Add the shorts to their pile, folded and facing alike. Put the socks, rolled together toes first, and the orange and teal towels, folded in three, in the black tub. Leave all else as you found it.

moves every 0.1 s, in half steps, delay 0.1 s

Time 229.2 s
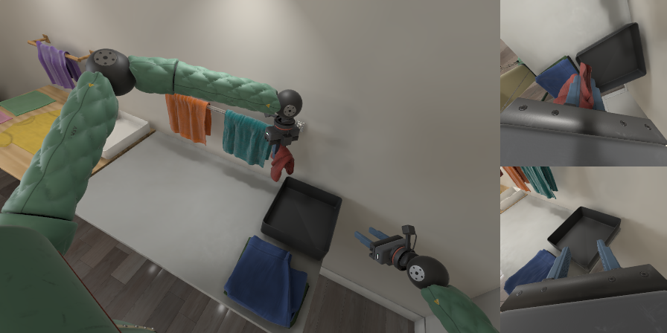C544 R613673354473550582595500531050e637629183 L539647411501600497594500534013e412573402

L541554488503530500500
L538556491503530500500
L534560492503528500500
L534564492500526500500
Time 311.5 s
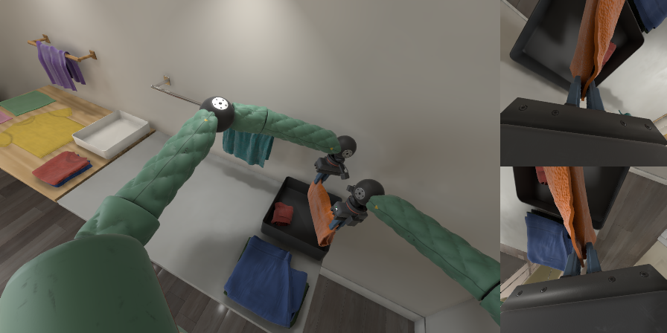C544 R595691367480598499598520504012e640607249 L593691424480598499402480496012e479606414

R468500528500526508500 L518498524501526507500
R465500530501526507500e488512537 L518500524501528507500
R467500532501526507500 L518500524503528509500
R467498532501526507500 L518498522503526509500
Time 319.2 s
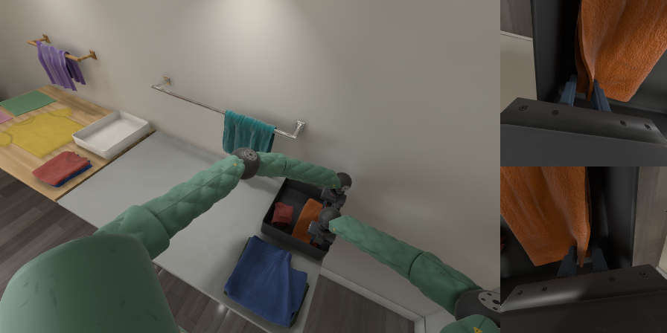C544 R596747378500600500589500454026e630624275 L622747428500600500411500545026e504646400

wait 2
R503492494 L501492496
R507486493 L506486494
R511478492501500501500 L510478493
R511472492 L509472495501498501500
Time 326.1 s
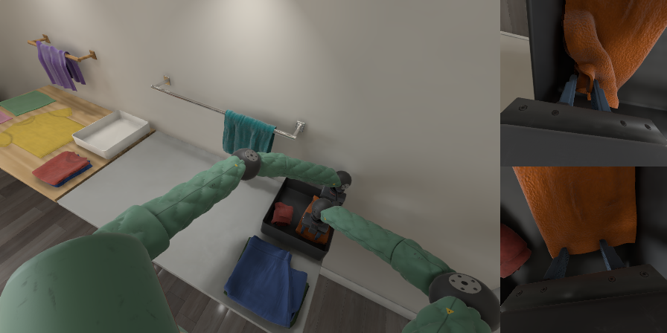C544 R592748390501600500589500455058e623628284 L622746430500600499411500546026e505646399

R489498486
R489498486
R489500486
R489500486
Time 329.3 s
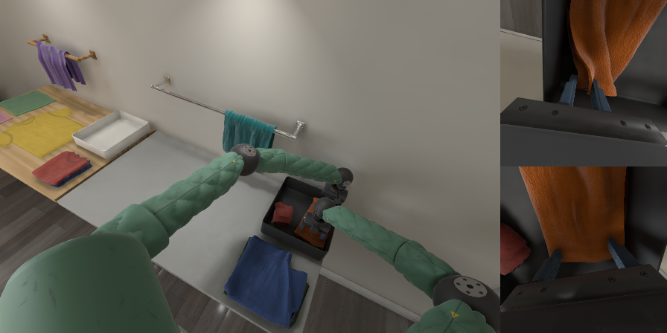C544 R593747389500600500589500455085e624628283 L622741430501600500411501545026e503643401

hold
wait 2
R499500499
R499502499
R499504499
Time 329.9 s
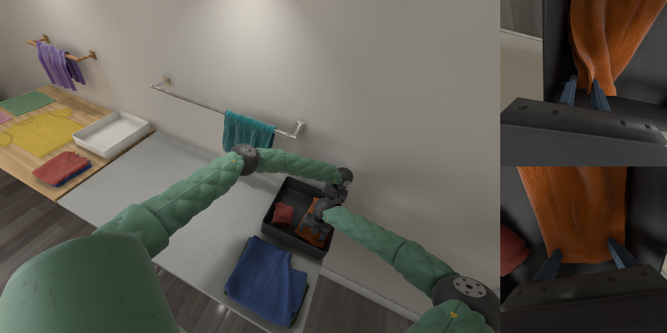C544 R593747389500600500589500455085e624628283 L622741430501600500411501545026e503643401

R499502499
R500504497
R500504497
hold
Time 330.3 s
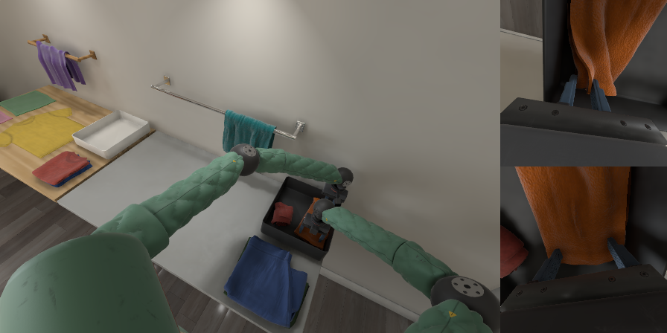C544 R593748389500600500589500455085e624629283 L622741430501600500411501545026e504643401

R499502499
hold
hold
R497502497500498500500
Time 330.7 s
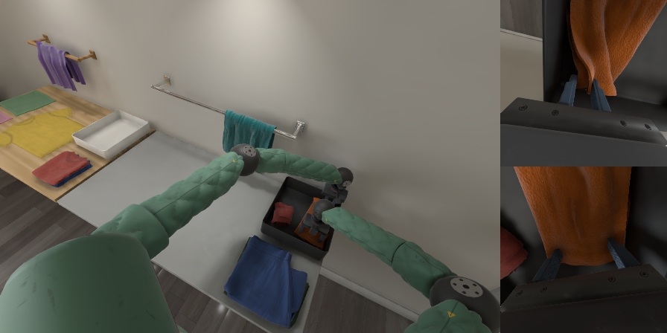C544 R593749389500600500589500455085e624629283 L622741430501600500411501545026e504643401

R494502494500494500500
R493502493500492500500
R493502493500490500500
R492502494500490500500
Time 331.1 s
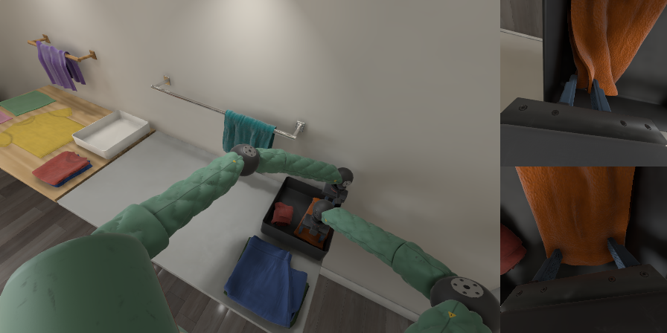C544 R593749389500600500591500458085e624629283 L622741430501600500411501545026e504643401

R492502494500490500500
R492502494500492500500
R493502493500492500500
R492502491500490500500
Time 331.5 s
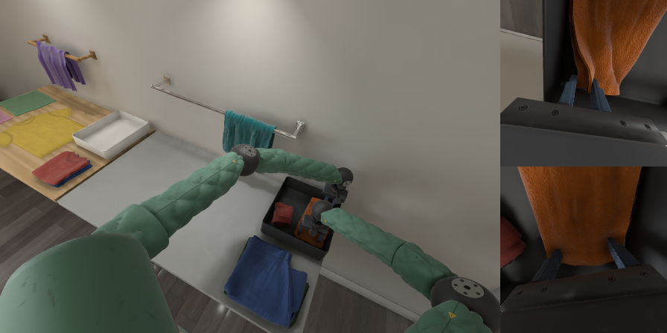C544 R591749388500600500593500464085e624629283 L622741430501600500411501545026e504643401

R492502491500490500500
R493502493500492500500
R493502493500492500500
hold
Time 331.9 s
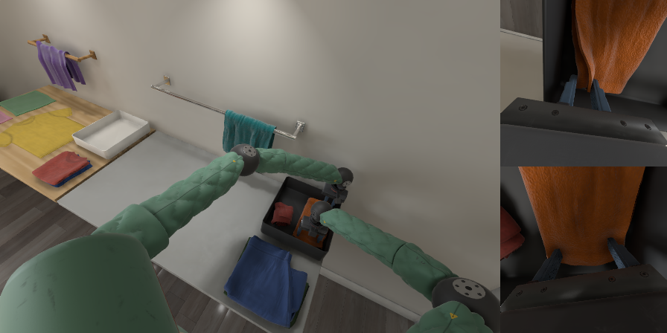C544 R590749387500600500595500470085e624629283 L622741430501600500411501545026e504643401

hold
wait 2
L499502496
L500508494
L501512496500502503500
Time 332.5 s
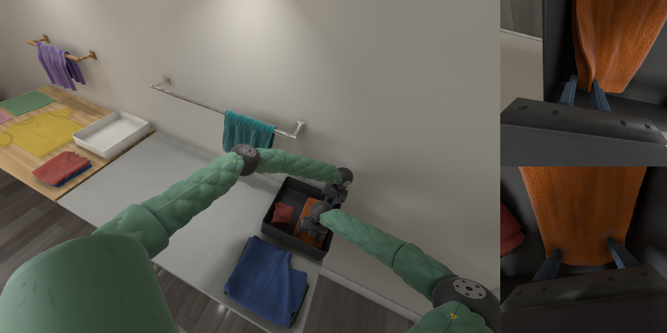C544 R590749387500600500596500471085e625629282 L622741430501600500411501545026e504643401

L501510496
L501506496
hold
hold
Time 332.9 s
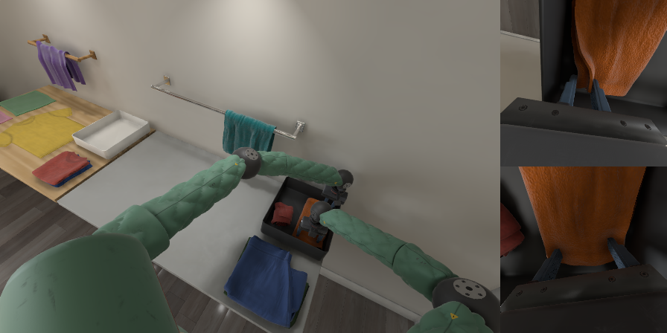C544 R590749387500600500596500471085e625629282 L623744429499600500411499545026e506645399

hold
L492500500500500500527
L489502503
hold
L496496499
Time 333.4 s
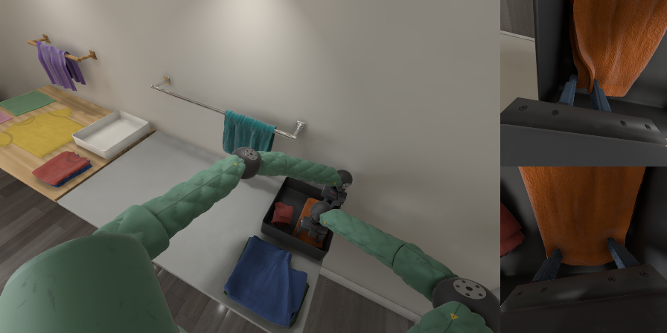C544 R590749387500600500596500471085e625629282 L622745430499600500411499545036e505645400

L497490497
L499482499
L499470499
L497462497e516496488
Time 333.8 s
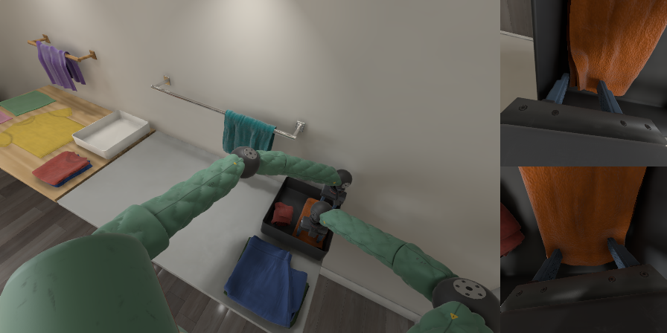C544 R590749387500600500596500471085e625629282 L621743430499600500411500546053e504645400

L496454496e513488490
L496450496
L497450497
L499450496
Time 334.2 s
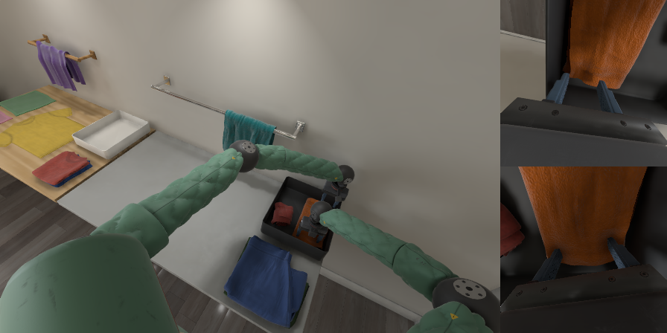C544 R590749387500600500596500471085e625629282 L621737430500600500411500546053e502639402

L497454494
L497458494
L497474497
hold
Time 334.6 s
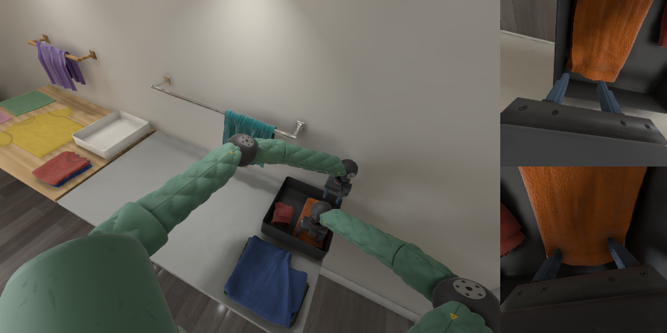C544 R590749387500600500596500471085e625629282 L621726429499600500411500546053e501633404

hold
hold
R497488497 L500492497
R499472496 L500488497
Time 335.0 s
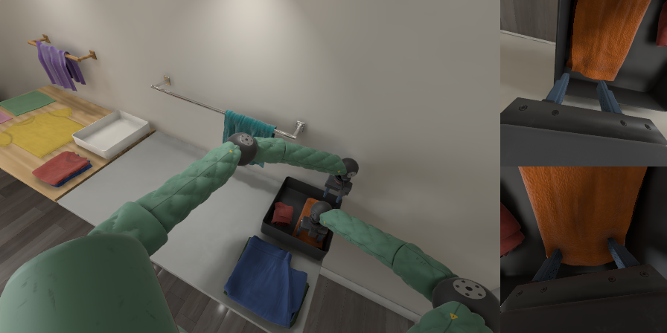C544 R590749387500600500596500471085e625629282 L621726429499600500411500546053e501633404

R499450496 L499482496
R499432493 L496480496
R500418492 L494474494
R502416487 L496472493
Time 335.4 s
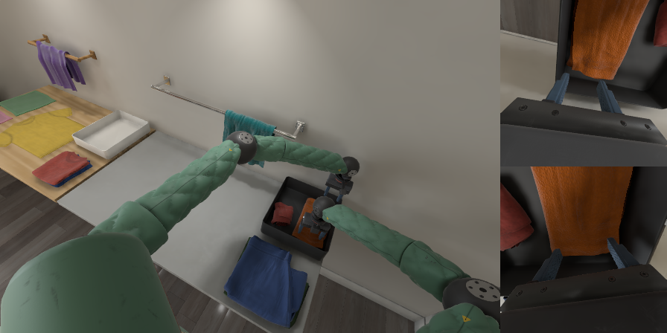C544 R590739386500600500596500471085e626624280 L621723429499600500411500546053e500632405

R505424485 L497470491500498500500
R507432479501498501495e510472479 L496472490499496499500
R516444465506496500500 L490472484497492497500
R526448450510494499492 L486470477494488497500
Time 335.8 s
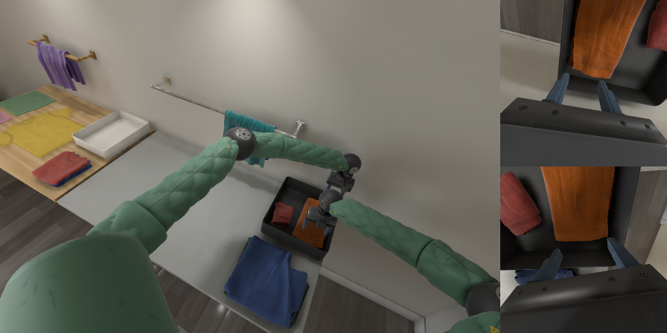C544 R591724383500600501596500472082e629615275 L620717427500600499410500544053e498629406

R537454434513494499500 L481466469493486496500
R545458429513494499496 L477468464493486496500
R549462436513494499500e522504451 L472472460490482496500e481498510
R548468451514494500500e528500426 L474478458489480494500
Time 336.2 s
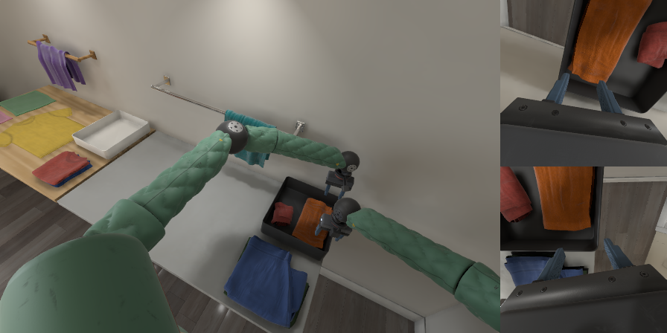C544 R599715370501599510597501476073e637607257 L616712421503600495406505534053e491625410

R550472460517492500500e525506428 L470480460487474493500
R554474464516492499495 L465482455485470493500
R549476470516492499500 L464482454485470493500
R547478471517492498497 L461484454485470493500
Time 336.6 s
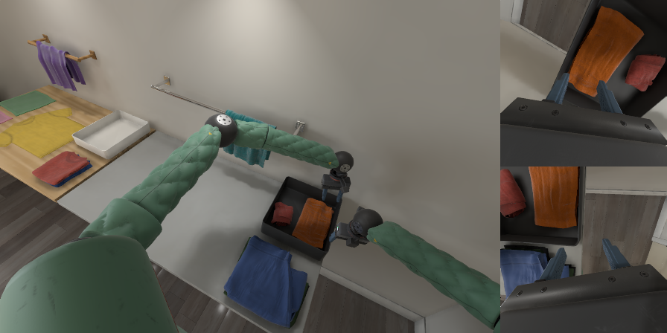C544 R610710362500598521598503482068e642605240 L610708412510599487402512515053e482622414

R543480473517492498500 L465484461485470493500
R540480475516492499500 L469486471483468491500
R534482481514494500500 L475486485483468491500
R531484484514494500497 L477488494483468491500
